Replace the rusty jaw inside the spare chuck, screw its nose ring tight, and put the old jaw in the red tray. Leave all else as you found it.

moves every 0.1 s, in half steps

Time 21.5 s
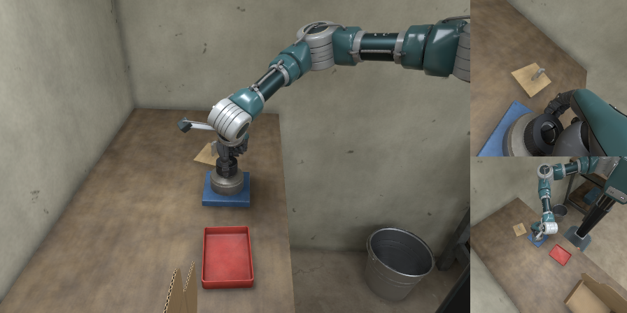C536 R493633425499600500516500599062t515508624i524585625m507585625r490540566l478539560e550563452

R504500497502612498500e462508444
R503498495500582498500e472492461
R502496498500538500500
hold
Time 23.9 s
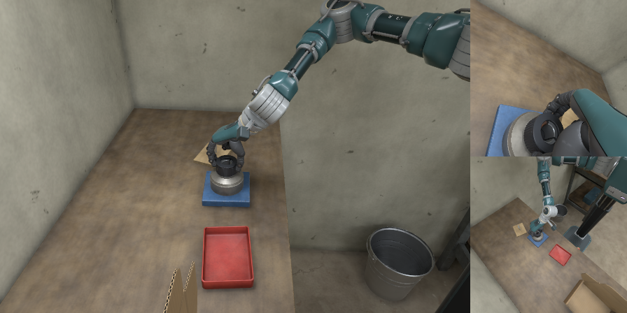C536 R493633425501600501406500534052t516513624i524580625m507580625r490541557l478541551e569550471

R504500499498402500500t498522497i499489499r499501499e547484529
R504500499498418500500r500502499
R504500501496436501500
R502500502498450498500
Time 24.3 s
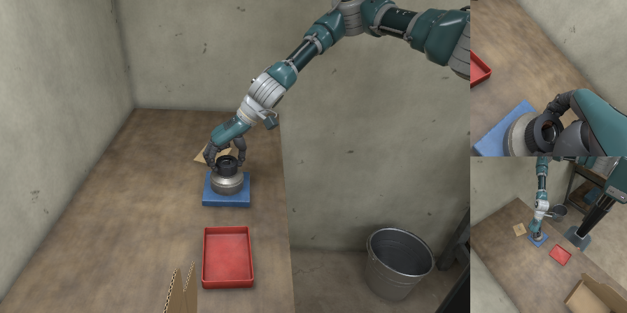C536 R493633425500600501403500474052t514514624i524580625m507581626r490543556l478542551e576546475

R502500502498456498500t501520497m500487497
R502500502500456500500
R500500502500454500500e502516502
R502500500500452498500
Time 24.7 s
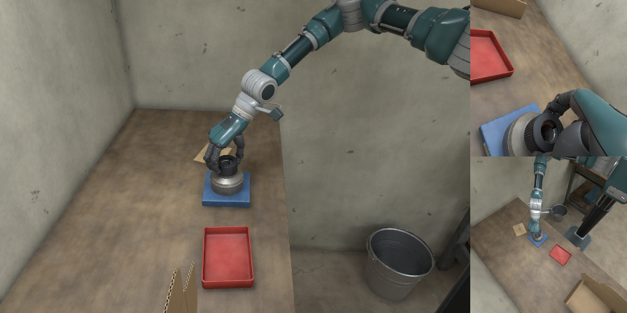C536 R493633425500600501417500444052t515514625i524580625m507580625r490543556l478542551e575545475

R502500500498450498500
R502500500498448498500e497548496
R502500500500444500500
R502500500500428498500
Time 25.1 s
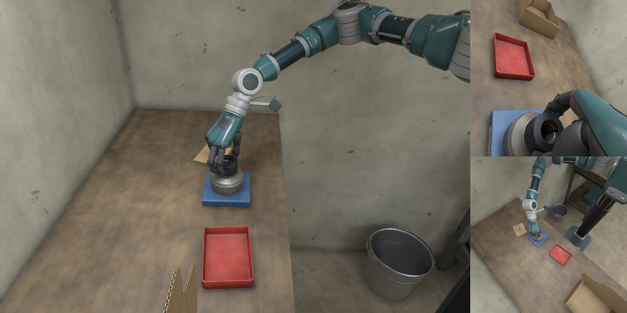C536 R493633425500600501443500418052t515514625i524580625m507580625r490543556l478542551e575553474

R502500500498410498500
R502500500498396498500e428528449
R502498500498390500500
R502498498500386498500
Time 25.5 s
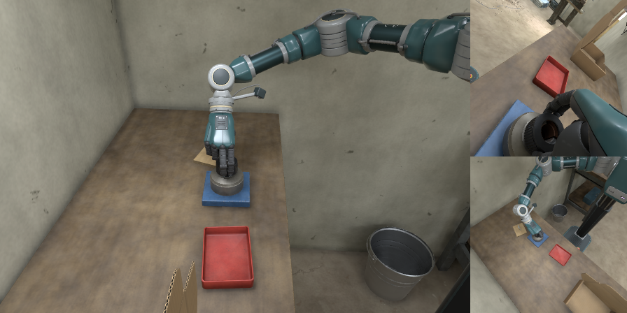C536 R493633425499600500511500401052t515514625i524580625m507581625r490543556l478542551e562558465

R502500498500384498500e413514412
R502498498500384498500
R502498498502386498500
R502498498502386498500e442498418
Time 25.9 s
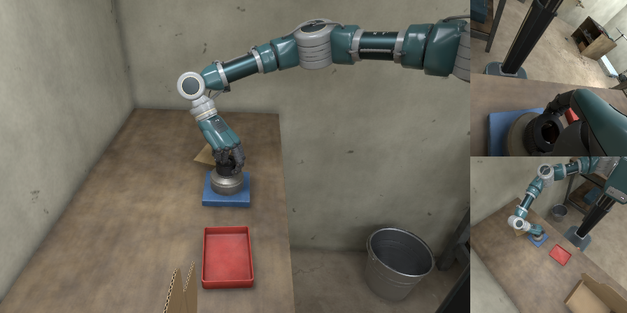C536 R493633425499600499580500440052t515514625i524580625m507581625r490543556l478542551e547561449

R504498497502388500500
R504498499502422498500
R502498500502466498500
hold
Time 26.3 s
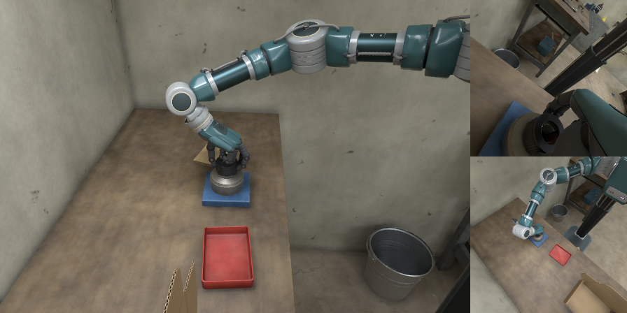C536 R493633425500600500600500491052t515513625i524579625m507580625r490543556l478542551e542559441

hold
Rt501518497i499491499m500490498
Rt500507499i499496499m500496499
R504498497500502500500t500499500i500501500m500501500
R504498497500510500500t500499500i500501500
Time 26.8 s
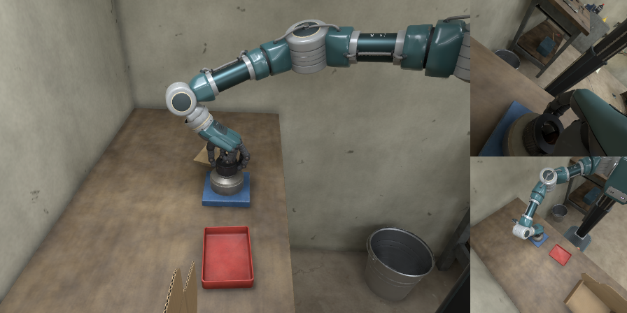C536 R493633425500600500600500491054t514512624i524581625m507582625r490543556l478542551e542559441

R502498498500546500500t500498500i500502500m500502500e508506509
R502498498500586500500t501498500i500502500m500502500
R502498498500608500500t501496500i500504500m500504500e535506550
R504498497500614500500t501497500i500504500r500499502l500498504
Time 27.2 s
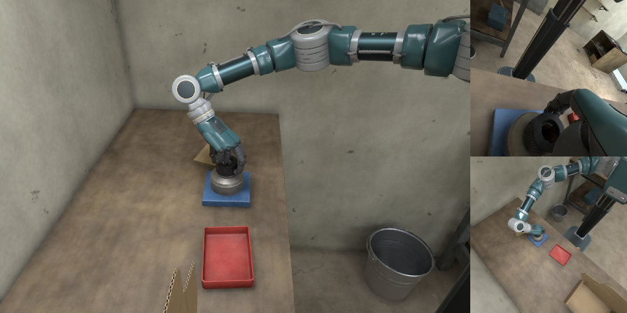C536 R493633425500600500577500436061t514509624i524584625m507585625r490543556l478542551e546560447

R504498497500616500500i500502500m500502500r500498506l500499503
R504498497500616500500r500498504l501498506e576498582
R504498497500616500500m499499500r500498506l501499504
R504496497500616502500r500499505l501499504e589482574
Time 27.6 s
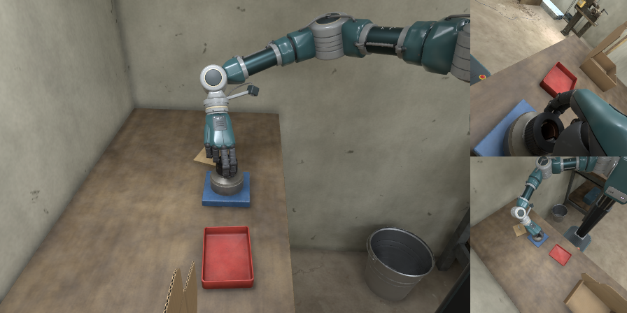C536 R493633425501600501505501400063t515508624i524585625m506586625r490540562l479539557e561559464

R504498497500612502500l500500502
R504498497500606502500i499500500l500500502e566468546
R501498496498590502500t500501500r500500501
R501496496498570502500r500500501e526466517
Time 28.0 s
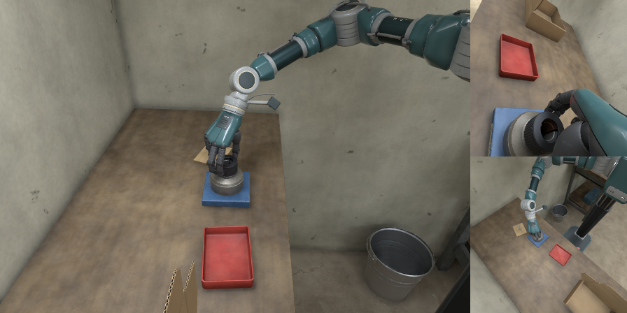C536 R493633426501600500439501421062t515508624i523586625m506585626r490540565l479539559e574553474

R504498497500556502500
R504498497500554502500
R503500495500552500500
R503498495500552500500
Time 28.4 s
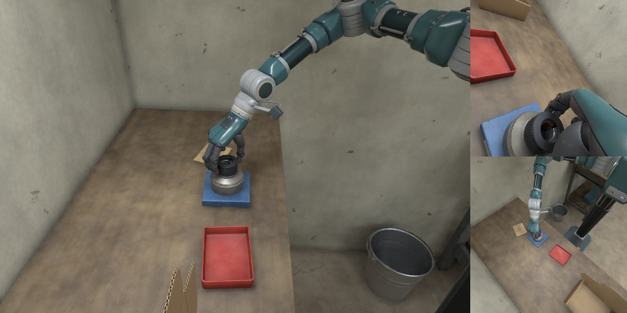C536 R493633426500600500414500449062t515508624i523586625m506585626r490540566l479539560e576547475

R503498495500552500500
R504498497500552500500
R502500498500554500500
R502500498502566500500
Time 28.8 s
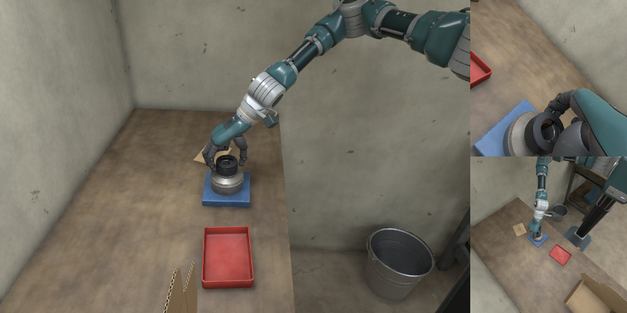C536 R493633425501600500401500485062t515508624i523586625m506585626r490540566l479539560e577548476

R502498498502580500500
R502498498502592502500
R502500498502604500500
R501500496502612500500
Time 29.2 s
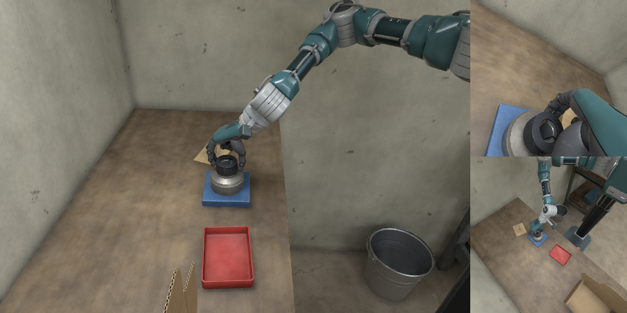C536 R493633425500600499414500551062t515508624i523586625m506585626r490540566l479539560e570553471

R501498496502616500500
R502498498502616500500e423524434
R502500498502616498500
R504498497502616498500e440524435
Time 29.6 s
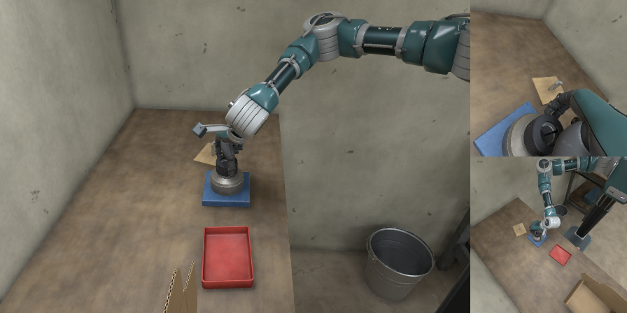C536 R492633425499600499479501598062t515508624i523586625m506585626r490540566l479539560e555558459

R504500497502616498500
R504498497502616498500
R503500495500616498500e460514443
R503498495500594498500e466490456
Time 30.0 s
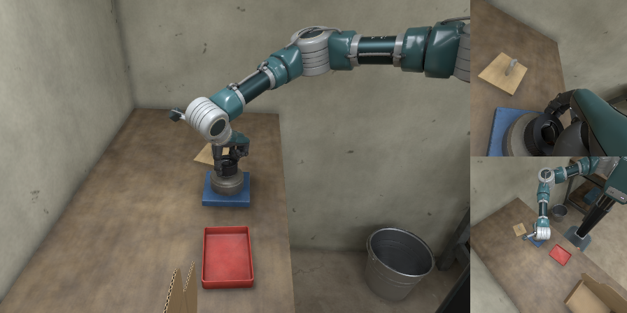C536 R493633425499600500557501582062t515508624i523586625m506585626r490540566l479539560e546564447

R501496496502550500500
hold
hold
hold
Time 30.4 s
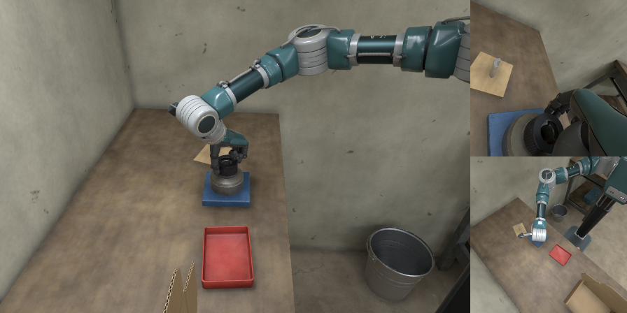C536 R493633425500600500567500574062t515508624i523586625m506585626r490540566l479539560e544562444

Rt500505500i500495500m500495500
hold
R502500498500498500500t500505500i500495500m500495500
Rt500499500i500495500m500495500
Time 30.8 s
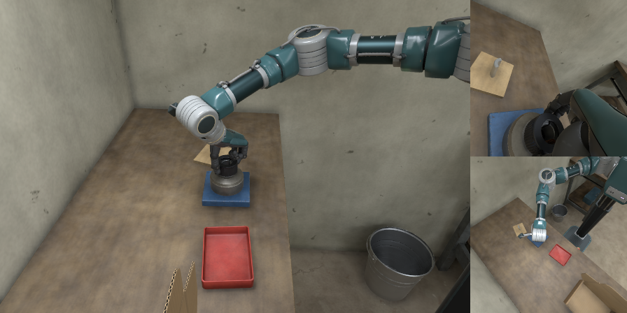C536 R493633425500600500567500575055t515511624i523581625m506581626r490540566l479539560e544562444

R504498499500498500500t500506500i500497500m500497499
R502498498500498500500t501520498i500491499m500491498r500500498l500500498
R502498498500498500500t502534493i499486498m500486496r500500497l501500497
R502498498500490500500t503536491i499484497m500485495
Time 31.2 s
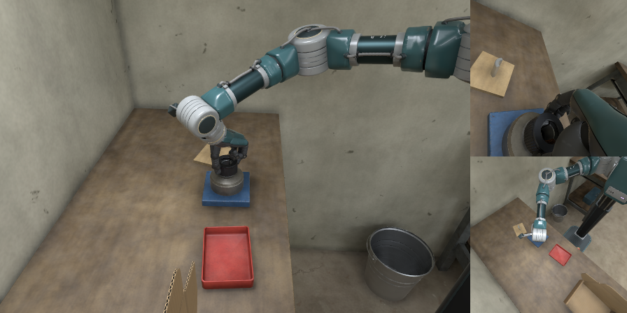C536 R493633425500600500565500576052t515513624i524580625m506580625r490540564l479539557e544562444

R502498500500456500500i498482497m500483495r500500497l501501497
R502498500500418500500t502532493i499483498m500484496r500500497
R502498500498394500500t502528494i499485498m500485497l500500498e530470547
R502498500498386500500t502525495i499487498m500487497r500500497l500500498
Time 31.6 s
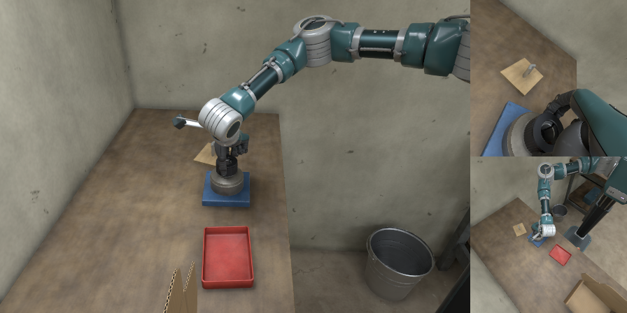C536 R493633425500600499511500599051t515513625i524580626m506579625r490540561l479540555e548559450

R502500500500386500500t501521497i499489499m500490498l500500498e544470556
R502500500500386500500t501518497i499492499m500492498r500501497l500501498
R502500498498386500500t500516498i499493499m500493499l500501498e564476564
R502500498498386500500t500515498m500494499
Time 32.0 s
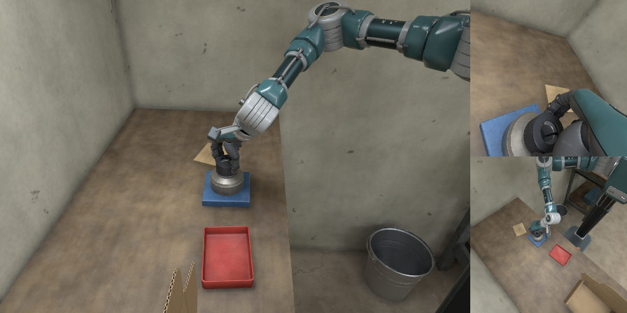C536 R493633425500600500435500576052t516512624i523580625m506579625r490541558l479541552e558553463

R504500497498386500500t500517498m501493499r499501499e576478560
R504500499498386500500t500521497i500490499m501491498l500501499
R504500499498394500500t500523496i499489499m500490498r500501499
R504500497498402500500t500523496m500489498r500501499
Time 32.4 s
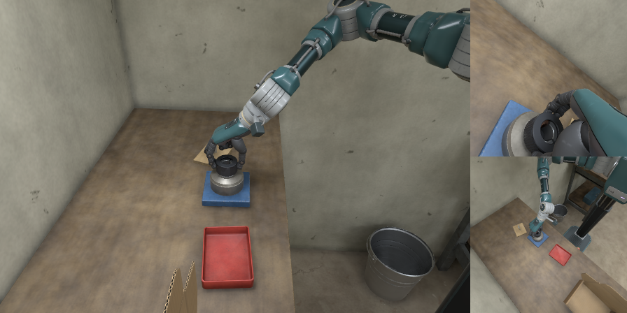C536 R493632425500600501400500508052t516513624i524580625m506580625r490542557l478542551e572549473

R504500497496418499500
R504500497496438499500r500501499
R504500497498450500500
R504500499498456500500
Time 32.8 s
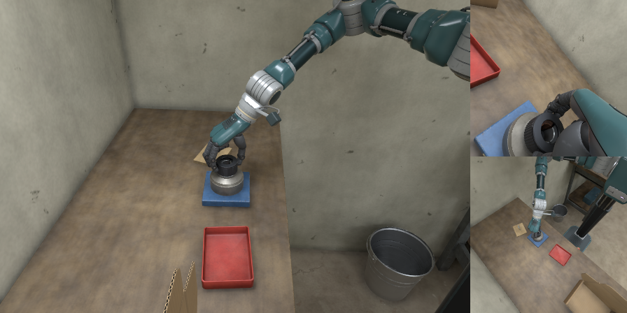C536 R493632425499600500407500463052t515513624i523580625m506580625r490543556l478542551e576546475

R502500500500456498500e483470489
R502500500500456498500t500521497e486492493
R502500498500454498500e498530502
R502500498500450500500
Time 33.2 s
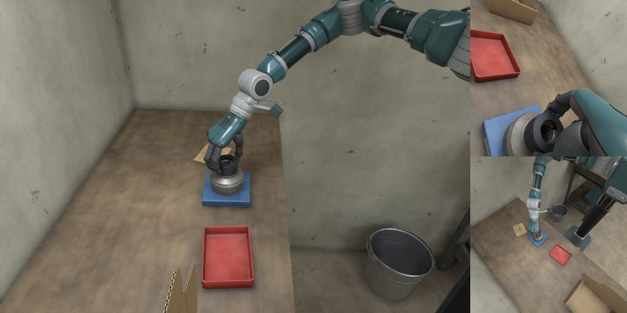C536 R493632425500600500424500435052t515513624i523580625m506580626r490543556l478542551e575546475

R502500500500448500500e500548498
R504498499500446500500
R504498499500430500500
R502498498500412500500
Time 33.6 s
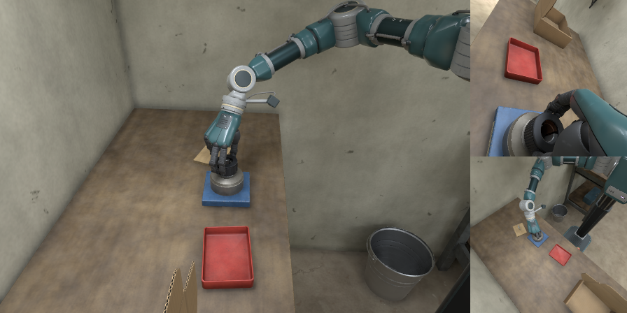C536 R493632425500600500460500409052t515513624i523580626m506580626r490543556l478542551e573554474

R502498498500398500500e427526452
R502498498500390500500
R502498498500384500500
R502498498500384500500e411512414
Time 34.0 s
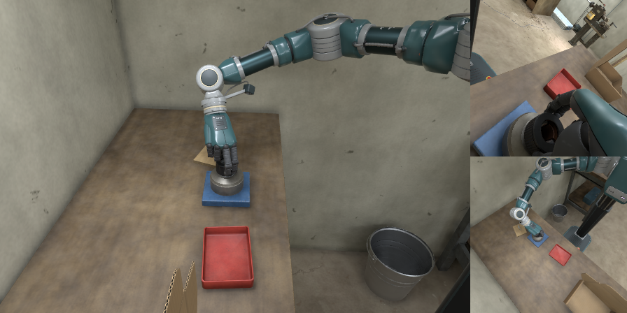C536 R493633425500600499536499407052t514513624i523580626m506580626r490543556l478542551e559559462

R504498497502384500500
R504498499502384502500
R504498499502384502500e439498421
R504498499502384500500
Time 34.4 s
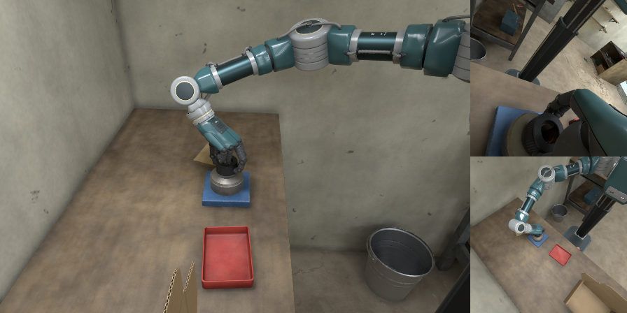C536 R493632425500600499593500463052t514513625i523580626m506580626r490543556l478542551e545559446

R502498500504412499500
R502498500502456500500
hold
hold
